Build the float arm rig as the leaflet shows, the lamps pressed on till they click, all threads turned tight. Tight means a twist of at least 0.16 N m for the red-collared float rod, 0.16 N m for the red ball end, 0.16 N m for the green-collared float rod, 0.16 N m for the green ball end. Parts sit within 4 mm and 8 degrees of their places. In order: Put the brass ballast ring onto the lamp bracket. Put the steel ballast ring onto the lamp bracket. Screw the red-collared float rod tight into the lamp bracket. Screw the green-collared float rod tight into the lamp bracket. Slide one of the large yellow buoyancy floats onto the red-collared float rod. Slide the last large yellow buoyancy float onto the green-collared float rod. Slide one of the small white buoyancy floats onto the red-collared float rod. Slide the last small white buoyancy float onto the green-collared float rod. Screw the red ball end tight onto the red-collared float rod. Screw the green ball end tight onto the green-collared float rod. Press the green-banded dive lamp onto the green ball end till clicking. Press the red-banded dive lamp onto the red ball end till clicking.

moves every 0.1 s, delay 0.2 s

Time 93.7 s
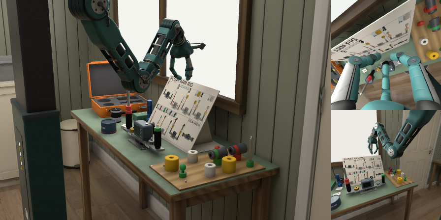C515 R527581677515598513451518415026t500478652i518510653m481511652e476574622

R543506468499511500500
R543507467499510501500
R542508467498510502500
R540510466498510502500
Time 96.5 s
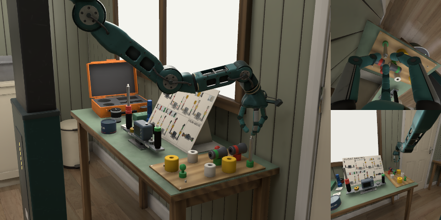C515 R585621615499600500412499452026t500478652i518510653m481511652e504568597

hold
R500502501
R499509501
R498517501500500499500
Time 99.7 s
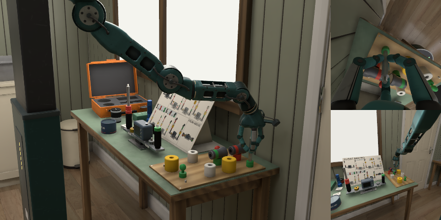C515 R584639615500600500412500452010t500486652i510506652m489507652e505567597

R500474500e499479500
R500473500t500507497i491494495m509495495e499479500
R499475500e499480500
R499478500t500508496i489493494m510494494e500479500
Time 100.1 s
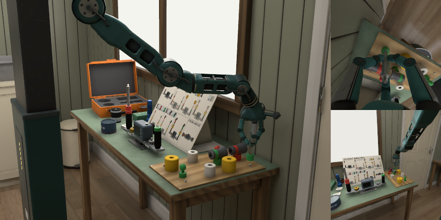C515 R584630615500600500412500452010t500486652i510506652m489507652e504559597

R500479500i489493494e501478500
R500479500i489493494e501478500
R500478500i490493494e500479500
R500478500e500479500
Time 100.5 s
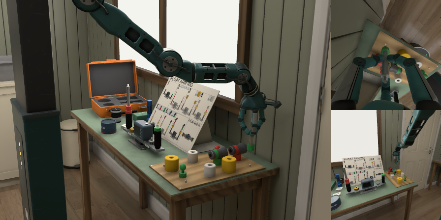C515 R584620615500600500412500452009t500486652i510506652m489506652e504550597

R499479500e500479500
R499479500e500478500
R500479500e501477500
R500482500e502477500
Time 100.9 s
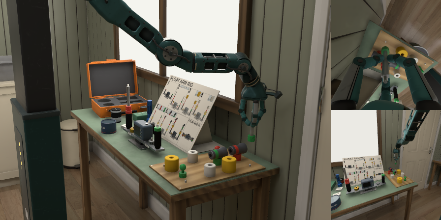C515 R584611615500600500412500452009t500486652i510506652m489506652e504540597

R500488500e502480500
R500495500
hold
hold
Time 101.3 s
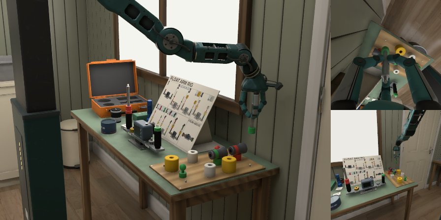C515 R584605615500600500412500452009t500486652i510506652m489506652e505533597

hold
hold
R492500507500496500500
R483502515500492499500
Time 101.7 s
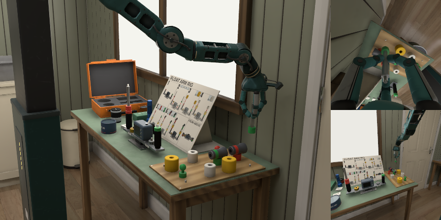C515 R584605615500600500412500452009t500486652i510506652m489506652e505533597

R473503522500487498500
R466502525500484498500
R460501525500482498500
R458499523500482498500
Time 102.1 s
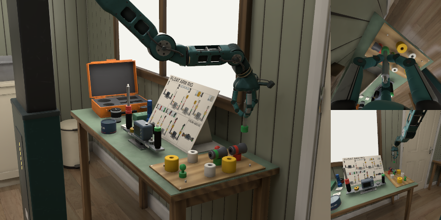C515 R574606623502600500422502438009t500486652i510506652m489506652e494543599

R457498521500481498500
R458496519500481499500
R459495516499481499500i490493494m509494495
R460494515499482499500i490493494m509494495
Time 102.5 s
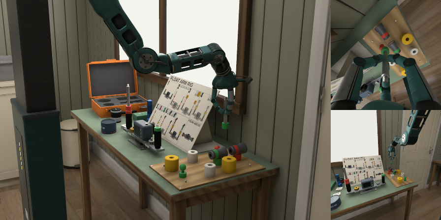C515 R556605633506600500442504419009t500486652i510506652m489506652e479553599

R460495514499482500500i490493494m509494495
R461495512499481500500i490493494m509494495
R463494510499481500500i490493494m509493495
R464494509499481500500i490493494m509493495
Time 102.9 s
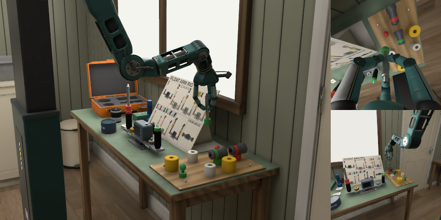C515 R539603639507600500466503406009t500486652i510506652m489506652e468558598

R466495509499482500500i490493494m509493495
R467495508499482501500i490492494m509493495
R469495507499482501500i490492494m509493495
R470496507499481501500i490492494m509493495
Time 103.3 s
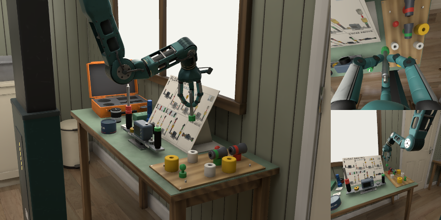C515 R524601642508600501493501400009t500486652i510506652m489506652e461560597

R472497506499481501500i490492493m509493494
R473497506499481501500i490492493m509493494
R475497505499482502500i490492494m509493495
R476498505498482502500i490492494m509493495
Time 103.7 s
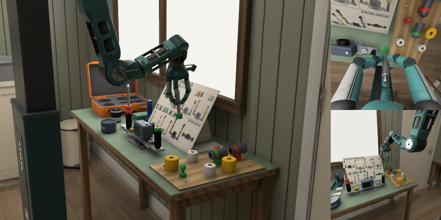C515 R512599645507600501521500402009t500486652i510506652m489506652e457561596

R478499505499482502500i490492494m509493495
R479499505499482502500i490492494m509493495
R479499505499481502500i490492494m509493495
R481500504499482503500i490492494m509493495
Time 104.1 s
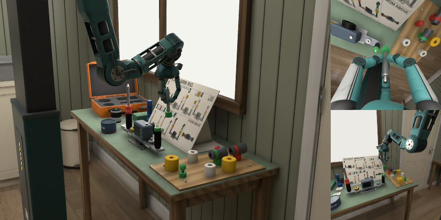C515 R502599648505600501546499411009t500486652i510506652m489506652e455561597

R484501503499484503500i490492494m509493495
R488501502499487502500i490492493m509493494
R491501502499491502500i490492493m509493494
R494501501500494502500i490492494m509493495
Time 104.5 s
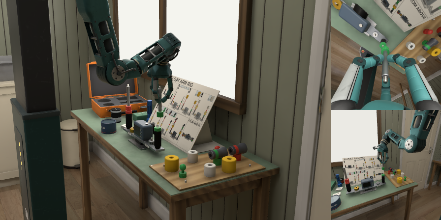C515 R495599649501600500566499425009t500486652i510506652m489506652e455561598

R496501500500497501500i490492494m509493495
R498501499500498500500i490492494m509493495
Ri490492494m509493495
Ri490492494m509493495
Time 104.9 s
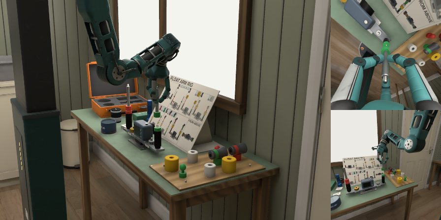C515 R493600649500600500571500429009t500486652i510506652m489506652e455561599

R500500500i490492494m509493495
Ri490492494m509493495
R500501500i490492493m509493494
R500508499i490492493m509493494
R501515499i490492494m509493495
R501518498i490492494m509493495
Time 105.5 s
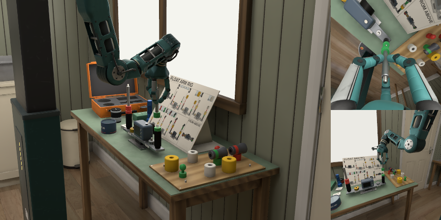C515 R493601649500600500571500430009t500486652i510506652m489506652e455561598

R501518499500500499500i490492494m509493495
R501515499i490492494m509493495
R501510500i490492494m509493495
R500506500i490492494m509493495
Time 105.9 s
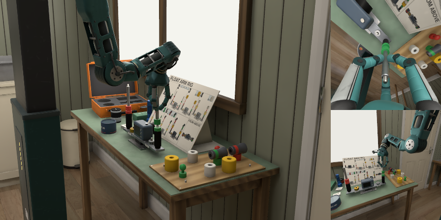C515 R494609649501600500571499430009t500486652i510506652m489506652e454562597

R500504500i490492493m509493494
Ri490492494m509493495
Rt500508497i490492494m509493495
Ri490492494m508493495
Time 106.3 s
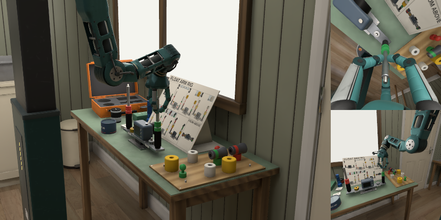C515 R494610649501600500571499430009t500486652i510506652m489506652e454562597

Ri490492494m508493495
R499502499500501500500t500510495i488490492m511491493
R499503499500506501500t500515492i482487487m517488488
R499503499499512502500t500516491i481486486m519487487
R499503499499520501500i481486486m519487487
R499503499500527500500i481486486m518487487
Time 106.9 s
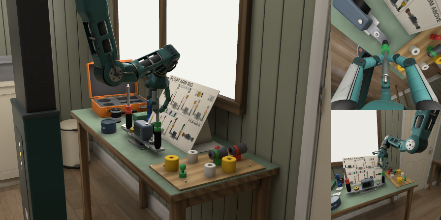C515 R494610649500600500567500426008t500487652i510506652m489506651e453562597

R499503499500539500500i481486486m518487487
R499503499499551501500i481486486m518487487
R499503499500557501500i481486486m518487487
R499502499500555500500i481486486m518487487
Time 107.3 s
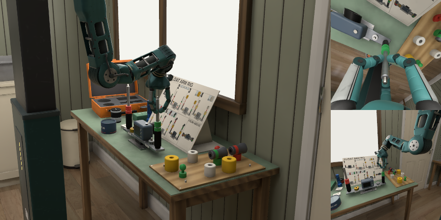C515 R494610649500600500526500403008t500487651i509505651m489506651e446563591

R499502500500546499500i481486486m518487487
R499502500500532499500t500512494i486489490m514490491
R500502500500511500500t500504498i495496497m505496497
R500502500500490500500t500499500i501500500m499500500
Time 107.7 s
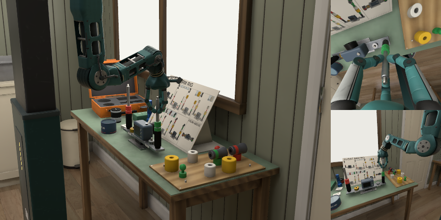C515 R494610649500600500456500410008t500487651i509505651m489506651e440563587

R500503500500468500500t500499500
R500503500500452500500t500498500i501501500m499501500
R500501500500444501500t500498500i502501500m498501500
R500500500500443500500
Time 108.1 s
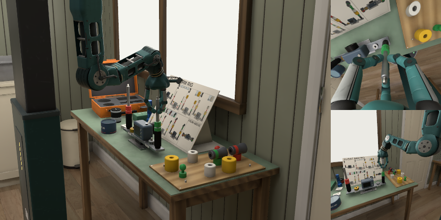C515 R494611649500600500470500404012t500485652i511506652m488507652e441563588

R501499501500443500500
R500499501500446500500t500502501i498499501m501499501
R500499501500459501500t500504501m503498501
R500500500500476501500t500504500i499500500
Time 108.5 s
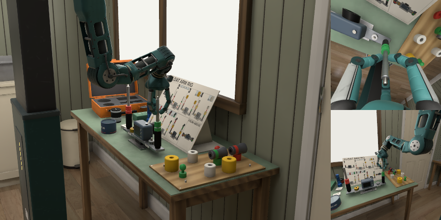C515 R493611648500600499550499413016t500483652i513507652m486508652e450563594

R500500500500495500500t500503498i495497497m504498498
R500500500500513500500t500507495i488493492m509495493
R500500499500533500500t500508495i487492492m511494492
R500500499500548500500t500509495i486492491m512493492
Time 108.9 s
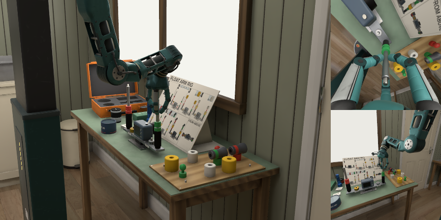C515 R494611649500600500579500439012t500486653i512507653m488507653e455561598

R500499499500556500500t500510495i485491491m512493492
R500499499500557500500t500512494i483490490m514492491
R500499499500558499500t500514493i482489488m516491489
R500499500500555499500t500514492i481489487m517490488
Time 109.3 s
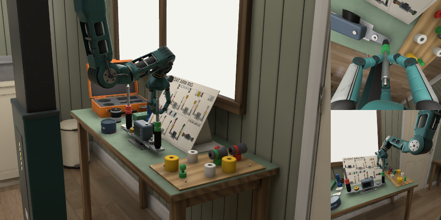C515 R493611649499600499519500402009t500486651i511506652m490506651e445563591

R500498500501542499500
R501498500501525499500t500511494i485491491m513492492
R501498500500505499500t500504499i495497498m505497498
R501498500500487499500t500499500i501500500m499500500
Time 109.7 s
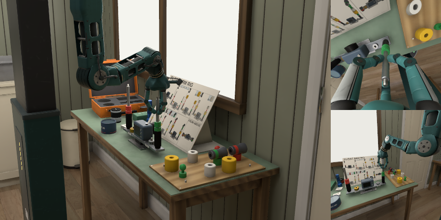C515 R493611649499600500453500412008t500487651i510506651m490506651e439563586

R501499499500467500500t500499500
R501500499500452500500t500498499i501501499m499501499
R500500500500445500500
R500500500500443500500
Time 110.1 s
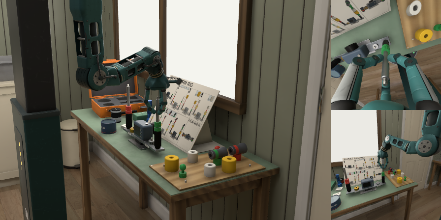C515 R493611649500600500470500404012t500484652i512507652m488507651e441563588

R500500500500442500500
R501499501500445500500t500500502i499500501m499501502
R500499501500459501500t500502502i498499501m501500502
R500500500500475501500t500503501i501501500
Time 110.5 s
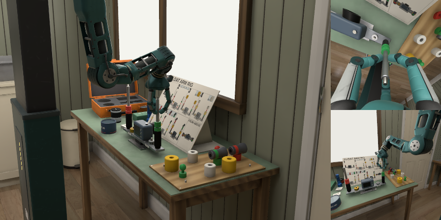C515 R493611649500600500558500419014t500483651i513507652m488507651e452562596

R500500499499495500500t500502499i497498499m503499499
R500500499499513500500t500507496i489494494m510494494
R500500499500534500500t500509495i488493493m511494493
R500500499500549500500t500510495i487493493m511493493
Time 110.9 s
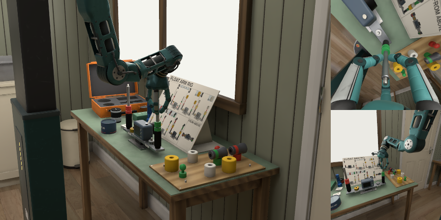C515 R494611649500600500578500437012t500485652i512507652m488507652e455561598

R499500499500555500500t500511495i486492492m513492492
R499499500500557500500t500513493i484491490m515491490
R500499500500558499500t500514492i482490488m516490489
R500499500500555499500t500515492i481489488m517490489
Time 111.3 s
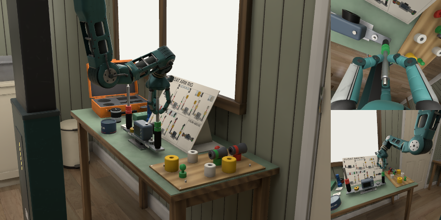C515 R494611649499600499519499402009t500486652i510506651m490506651e445563591

R500499500501541499500i482489488m517490488
R500499500501524499500t500511494i486492491m513492491
R500499500501505499500t500504498i495497497m505497497
R501499500500488499500t500499500i501500500m499500500
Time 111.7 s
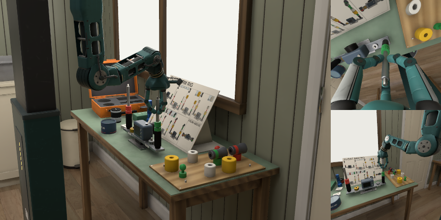C515 R493611649499600500453500412008t500486651i510506651m490506651e440563587

R501499500499468500500t500499500m499501500
R500500500499452500500t500498500i501501500m499501500
R500500500500444501500
R500500500501443501500
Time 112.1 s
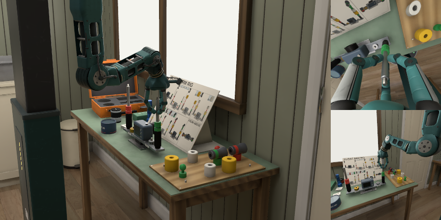C515 R494611649500600499479499402012t500484652i512507652m488507652e442563589

R501500500501442500500
R501500501500445500500t500501501i501501501m500500501
R500499501500459500500t500504501m502499501
R500499500500476501500
